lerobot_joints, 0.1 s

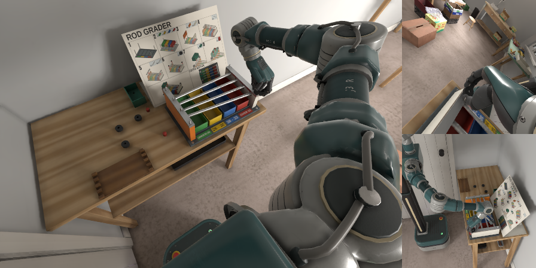R joints 86 64 -106 66 -92 107 -13, 436 -518 107, 0 0 -100, -97 -25 0, 18, tips 14 32 123, 24 63 124, 6 68 125, -10 43 56, -22 41 51. Torso joints 702. Base. Head -32 59. Camera 111 -43 628, 44 -27 -86, -53 -85 0
{"j1.pos": 86.1, "j2.pos": 63.6, "j3.pos": -106.2, "j4.pos": 66.1, "j5.pos": -91.7, "j6.pos": 107.4, "j7.pos": -12.5, "grip.pos": 19, "thumb_x.pos": 14.3, "thumb_y.pos": 31.6, "thumb_z.pos": 123.5, "index_x.pos": 23.6, "index_y.pos": 62.8, "index_z.pos": 124.3, "middle_x.pos": 5.7, "middle_y.pos": 67.5, "middle_z.pos": 125.3, "ring_x.pos": -10.4, "ring_y.pos": 43.2, "ring_z.pos": 55.7, "little_x.pos": -21.7, "little_y.pos": 41.4, "little_z.pos": 51.1, "t1.pos": 702.0, "forward.pos": 0.0, "left.pos": 0.0, "turn_left.pos": 0.0, "pan.pos": -32.0, "tilt.pos": 58.6}

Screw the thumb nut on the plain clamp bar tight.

{"j1.pos": 84.9, "j2.pos": 62.7, "j3.pos": -104.8, "j4.pos": 62.0, "j5.pos": -87.6, "j6.pos": 108.2, "j7.pos": -6.7, "grip.pos": 4, "thumb_x.pos": 17.9, "thumb_y.pos": 59.3, "thumb_z.pos": 112.4, "index_x.pos": 21.8, "index_y.pos": 52.0, "index_z.pos": 120.5, "middle_x.pos": 5.4, "middle_y.pos": 50.4, "middle_z.pos": 118.8, "ring_x.pos": -10.7, "ring_y.pos": 43.7, "ring_z.pos": 55.3, "little_x.pos": -21.2, "little_y.pos": 41.3, "little_z.pos": 51.2, "t1.pos": 701.9, "forward.pos": 0.1, "left.pos": 0.0, "turn_left.pos": 0.0, "pan.pos": -32.0, "tilt.pos": 58.6}
